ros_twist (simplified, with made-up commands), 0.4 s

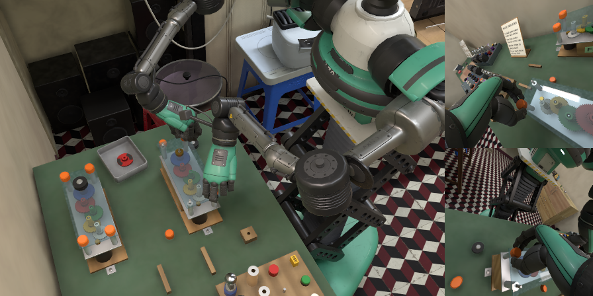R 428 -166 142, 0 0 -100, -86 52 0, 19, tips 15 29 124, 24 62 126, 7 63 125, -10 40 66, -22 39 59. L 426 37 142, 0 0 -100, -59 -81 0, 17, tips 15 -31 124, 24 -63 125, 6 -63 125, -10 -40 66, -21 -39 59. Base. Camera 664 627 1085, -26 -58 -77, -91 41 0

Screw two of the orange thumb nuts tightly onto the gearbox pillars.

right_twist: {linear: {x: -0.003, y: -0.002, z: 0.000}, angular: {x: 0.00, y: 0.00, z: -1.95}}
right_gripper: {position: 0.000}
right_thumb: {thumb_x: 0.007, thumb_y: 0.077, thumb_z: -0.030}
right_index: {index_x: -0.007, index_y: -0.038, index_z: -0.015}
right_middle: {middle_x: -0.003, middle_y: -0.033, middle_z: -0.018}
right_ring: {ring_x: 0.000, ring_y: 0.000, ring_z: -0.011}
right_little: {little_x: 0.002, little_y: 0.000, little_z: -0.008}
left_twist: {linear: {x: 0.000, y: 0.001, z: -0.003}, angular: {x: -0.02, y: 0.00, z: -1.98}}
left_gripper: {position: 0.000}
left_thumb: {thumb_x: 0.003, thumb_y: -0.033, thumb_z: -0.013}
left_index: {index_x: -0.002, index_y: 0.014, index_z: -0.005}
left_middle: {middle_x: -0.002, middle_y: 0.015, middle_z: -0.006}
left_ring: {ring_x: 0.000, ring_y: 0.000, ring_z: -0.012}
left_little: {little_x: 0.003, little_y: -0.003, little_z: -0.008}
cmd_vel: {linear: {x: 0.000, y: 0.000}, angular: {z: 0.000}}
